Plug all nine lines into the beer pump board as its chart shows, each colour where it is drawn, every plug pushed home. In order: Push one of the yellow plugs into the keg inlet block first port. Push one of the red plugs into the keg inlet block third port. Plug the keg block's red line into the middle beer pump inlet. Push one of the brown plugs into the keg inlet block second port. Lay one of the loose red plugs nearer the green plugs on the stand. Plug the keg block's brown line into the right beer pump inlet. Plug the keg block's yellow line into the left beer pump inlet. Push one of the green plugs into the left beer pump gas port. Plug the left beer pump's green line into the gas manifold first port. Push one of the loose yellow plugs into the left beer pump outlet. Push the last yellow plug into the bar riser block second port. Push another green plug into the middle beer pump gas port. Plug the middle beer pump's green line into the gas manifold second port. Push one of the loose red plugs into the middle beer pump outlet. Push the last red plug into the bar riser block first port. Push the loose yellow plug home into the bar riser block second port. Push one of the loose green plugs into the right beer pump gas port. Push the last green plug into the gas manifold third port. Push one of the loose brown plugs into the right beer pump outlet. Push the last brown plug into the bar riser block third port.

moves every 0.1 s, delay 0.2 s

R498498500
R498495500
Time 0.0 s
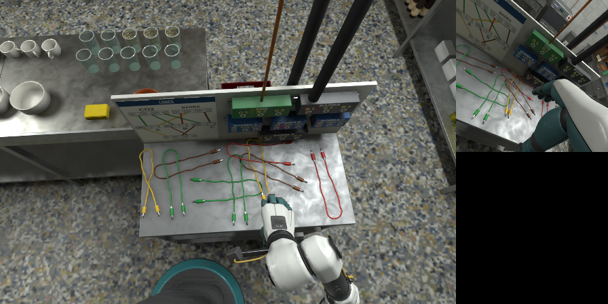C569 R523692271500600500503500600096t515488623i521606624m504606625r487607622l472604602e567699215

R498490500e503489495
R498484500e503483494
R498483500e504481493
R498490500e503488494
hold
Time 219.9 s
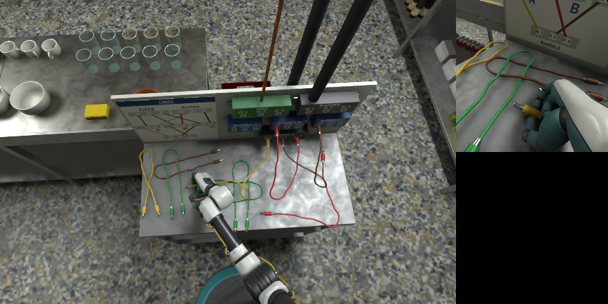C569 R460793319454588489477500597002t518536605i518562606m506543572r490540565l479539559e524738230

Rt502520488i504482490m500500497r500500497l501501497
Rt502519489m500500497r500500497
Rm500500497r500500497l500500498
Ri504481490m500500497r500500497l500500498
hold
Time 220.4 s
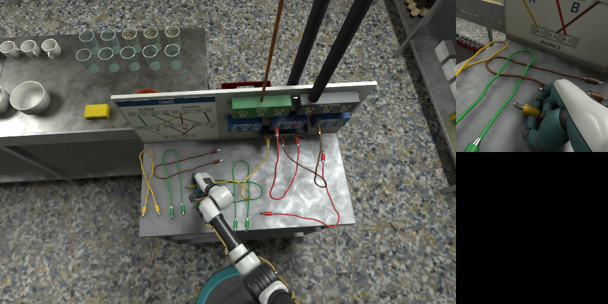C569 R460793319454588489477500597000t518538604i518561606m506543567r490540560l479540555e524738230

Rt502519488m500501497r500501498l500501498
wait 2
Rm500501499r499501499l500501499
hold
R501493498499501500500
R501479499497502501500r500501499
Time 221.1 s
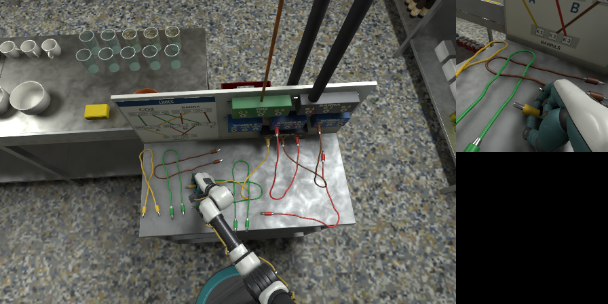C569 R460793319454588489477500597000t518538604i518561606m506545563r490541557l478541552e524738230

R504462500494505503500t502517490i504482490
R508451499490510505500t502513493i503485493m500500499r500501498l500501499
R514451497486516506500t501509495i502489495r500501498l500501498
R516456496484519506500t501510494i502488494l500500499
R518461497483521506500t502513493i502486492r500501500
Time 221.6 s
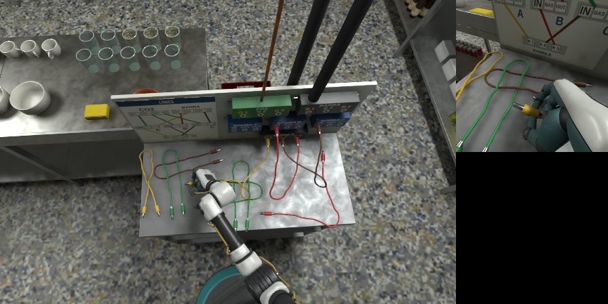C569 R463777319447583485490511599001t518537605i519562607m506545562r490543555l478542550e526739229

R519462498483522506500t502516491i503484491m500500501
R522460499485523507500t502518489i501482489
R525454500487525507500t504519488i501481488
R529453499488525506500
R532453499487525505500l501500501
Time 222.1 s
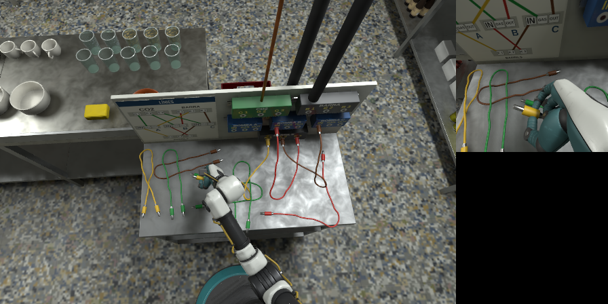C569 R472758319433573488523536590001t517537604i519561606m506545563r490543555l478542550e529739231

R536460499487525504500
R537469499486525502500
R537480502487525501500
R537488510489526501500
R531496520491527502500
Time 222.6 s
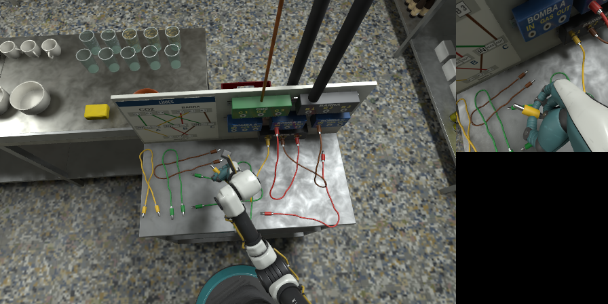C569 R489741320426568503554556563001t518537604i518561606m506545563r490543555l478542551e535738238

R523503529491528503500t503517490i504482490
R513509534492526504500t503513493i503486492m500500499l500500499
R507511535493524505500t502509496i502490495m500501498r500501499l500501499
R504512535493522505500m500500499r500500499
R503512535494520504500t502512494i501487493
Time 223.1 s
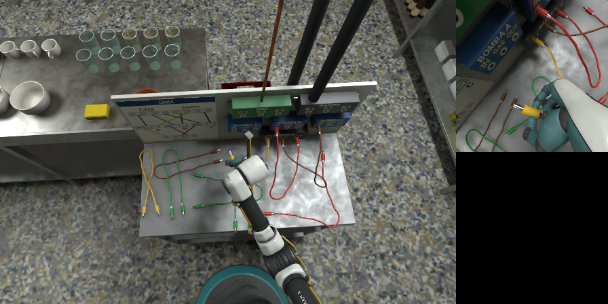C569 R499743335429565526570566526002t518537605i519561607m506546562r490544555l478542550e539732247

R502511532495516503500t502515492i502486492m500499501r500500501l500499501
R501509528497511502500t503517490i504484490
R500506519t503519489i504482489
R500502509t503520488i504481488
R500499501501501500500
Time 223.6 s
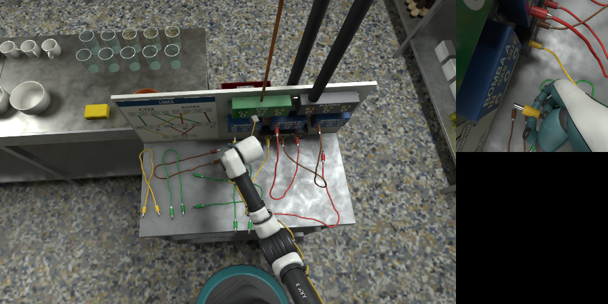C569 R500749350433564536570571504001t518537605i518561606m506545562r490544556l478542551e535723256

Rt503516492i503484491
R499498498t503511495i502488494m500501499r499500499l500501499
Rt502507497i501492496
hold
Rm500500501l501499500
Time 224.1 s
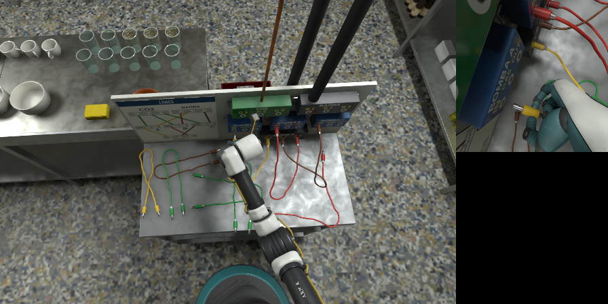C569 R500749351433564538570571504002t518537605i519561607m506546561r490544555l477543550e535723256

hold
hold
hold
hold
hold
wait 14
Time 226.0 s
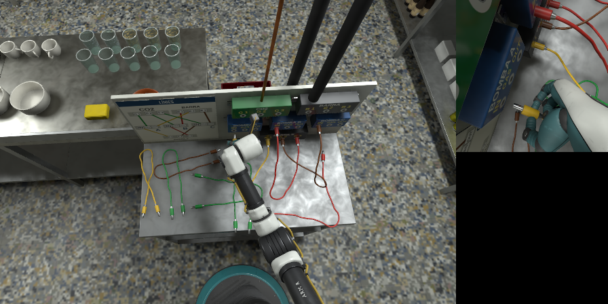C569 R500749351433564538570571504002t518536605i519561607m506546562r489544555l478542550e535723256

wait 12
Rt503509496r500500501l500500501
hold
hold
hold
hold
hold
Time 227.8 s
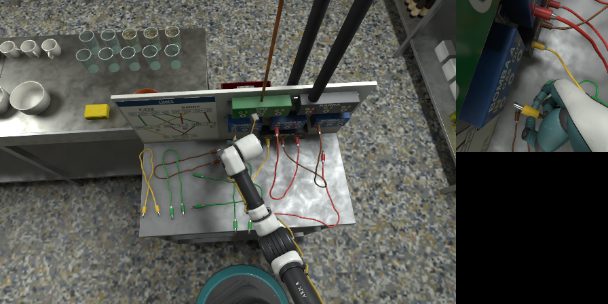C569 R500749351433564538570571504002t519536605i519561607m506546562r489544556l477542551e535723256

hold
hold
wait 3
R498496506496500500500
R497495512493500500500
R497494511494500500500i501491495l501500500
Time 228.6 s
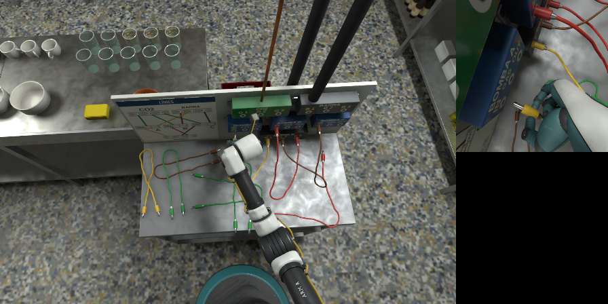C569 R500749353433565536570571502002t520536605i519561607m506546562r489544556l477542551e534722257

Rt501509496
R500498500i501492496
R500497500
R500497502
R499497504
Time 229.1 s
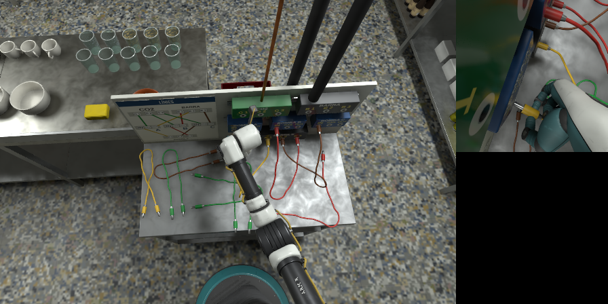C569 R500748355433567533570571499002t519536605i518561606m506546562r489544556l478542551e532716262

hold
Rt502510495i501491495
Rt503512494i502489494
Rt503514493i503487493
Rt503516491i503485492
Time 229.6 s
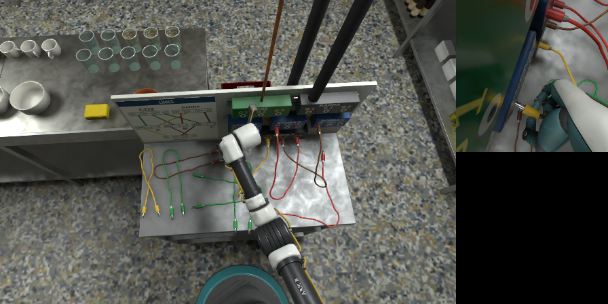C569 R499749356433567533570571499002t518536605i518561606m506546562r489544556l478542551e531714262

R501497499t503519489i503482489
R501496496t504519488i503481488
R501496494t504520488i503480488
R500498492t504518490i504482490
Rt502514493i503486493m500500499r500500499l500500499
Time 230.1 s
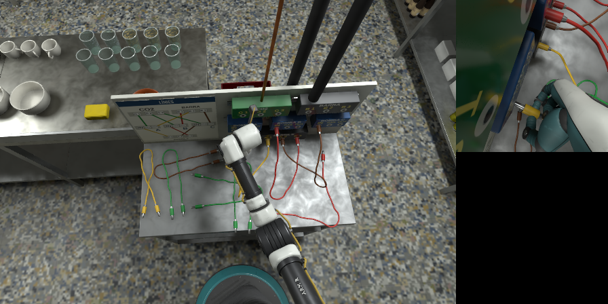C569 R500748355433567533570571499001t519537605i518561606m506546562r489544556l478542551e532716262

Rt501510496i502490496r500500498l500501499
Rt501508497i501491496r500500499
R500498498i499490495l501500500
Rt502509496m500500501
hold
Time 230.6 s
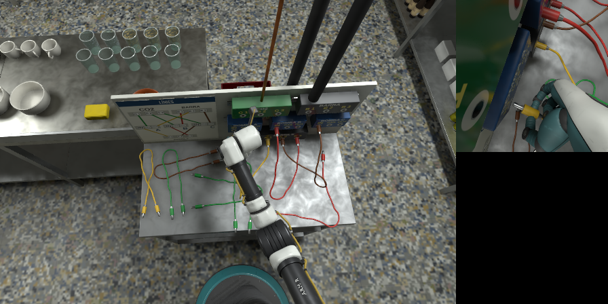C569 R500748354433567533570571499002t519536606i519561607m506546561r490544555l478543550e532717261

hold
hold
hold
hold
hold
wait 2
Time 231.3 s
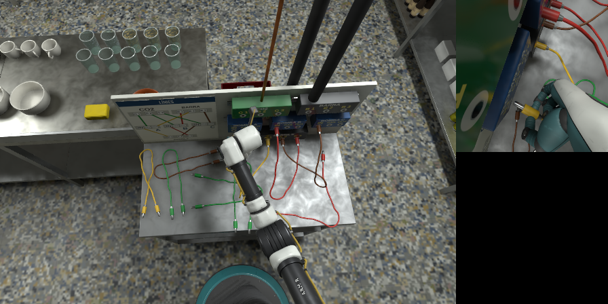C569 R500748354433567533570571499002t520536606i518561607m506546562r490544555l478542550e532717261

hold
hold
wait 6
R498498500
R496498501
hold
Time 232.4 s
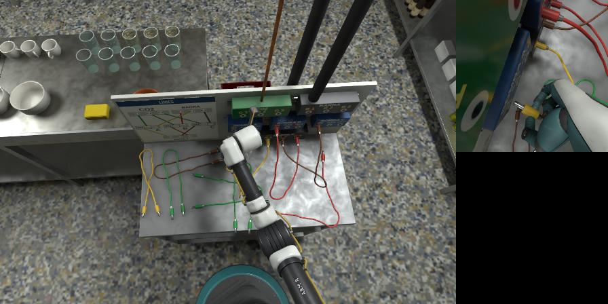C569 R500748354433567533570571499002t520536606i518561607m506546562r490544555l478542550e532717261

R498498500
R500498500
R500498501
R501497503
R500497504
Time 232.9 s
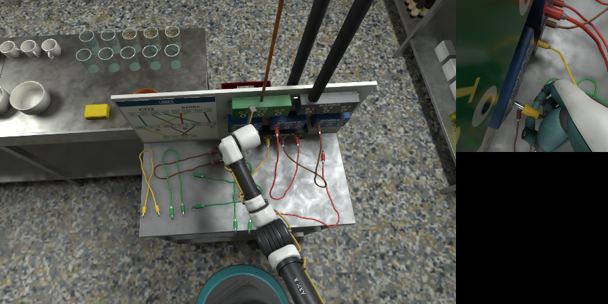C569 R499748355433567533570571499002t520536606i518561607m506546562r490544555l478542550e531715262

Rt500509495i501491496r500500501l500500501
hold
Rt501511494i502490495
Rt502509495i502491495
Rt502510495i502490495
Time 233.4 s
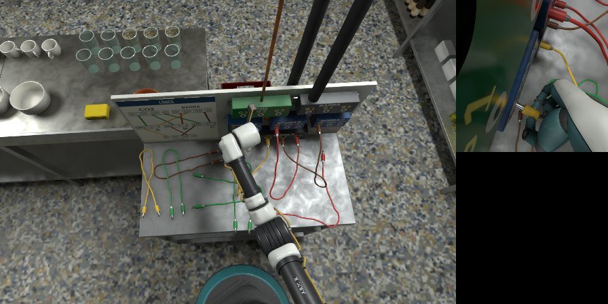C569 R499748356433567533570571499002t519536606i518561607m506546562r490543556l478542551e531714263

Rt501509495i501491495
R500498499
hold
hold
R502497498504501500500
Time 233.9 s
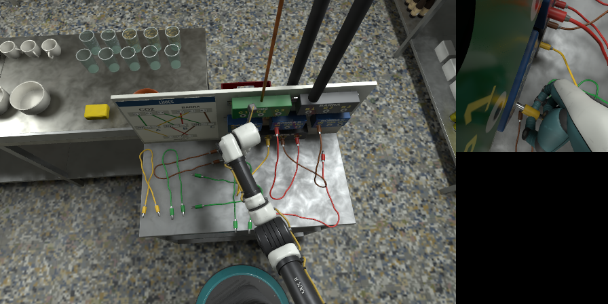C569 R499748356433567533570571499002t519536606i518561607m506546562r490544556l478542551e531714263

R503496498508502500500
R504496498510503500500t502510495i502490495
R503496499510503500500
Rt501509496i502491496
R500497499503500501500t500509496
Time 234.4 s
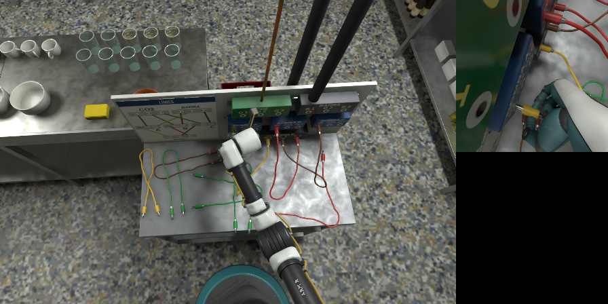C569 R500748357434562542570571505001t519537605i518560606m506546562r490544556l478542551e533720258

Rt500510495i502490496
R501497499501500500500t500513493i502488494
R500497499t501515491i502485492
Rt502517489i503483490
Rt502519487i501481488
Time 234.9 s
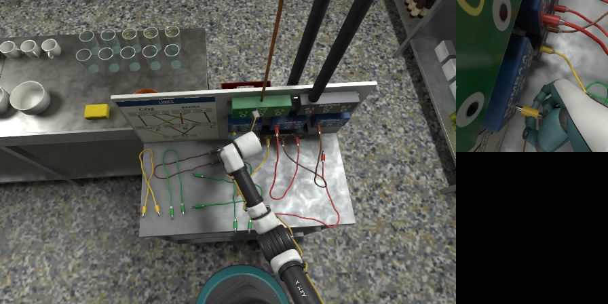C569 R501748357434561544570571506001t518537606i521561607m506546562r490544556l478542551e534721257

R499495500t502521485i500480487
hold
hold
Rt503521486
R500498500500501500500
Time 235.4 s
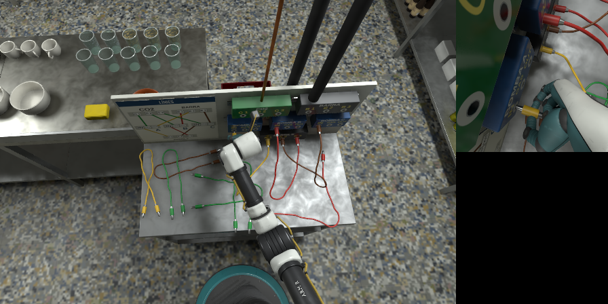C569 R500748357434561544570571507001t518538605i519561607m506546562r490544556l478542551e534721258

R500498502500502500500
R500497504500502500500
R499496506500502500500
R499495509499502500500
R498495511498503499500
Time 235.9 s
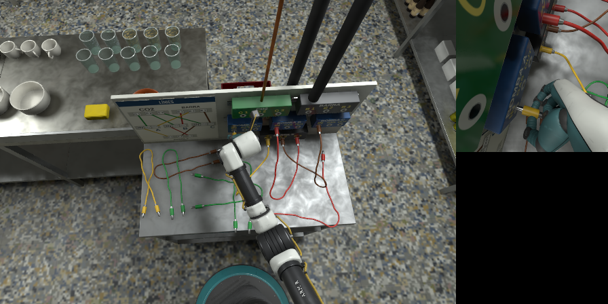C569 R500748358435561545570571504001t517538605i519561607m506546562r490544556l478542551e533720258

R498495511498503499500
R498493512498503500500
R499493514499502500500
R499495512
hold
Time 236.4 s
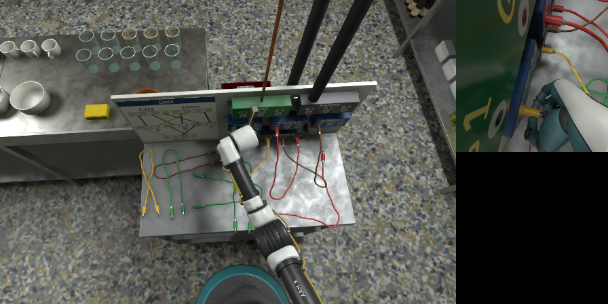C569 R500747361438564545570571497000t515538605i519561607m506546562r490544556l478542551e530713263

R500495504502498500500
R500496498503497500500
R500496497503497500500
R500496497
hold
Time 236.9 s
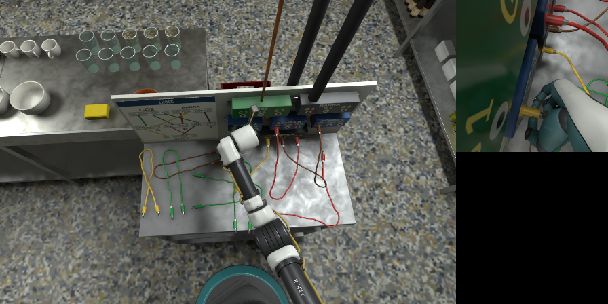C569 R500747361437562546570571500000t516538605i519561607m506546562r490544556l478542551e531716261

R500496498
hold
R500496498501500500500
hold
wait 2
Rt503518488i503481488m500499501r500499500l501499500
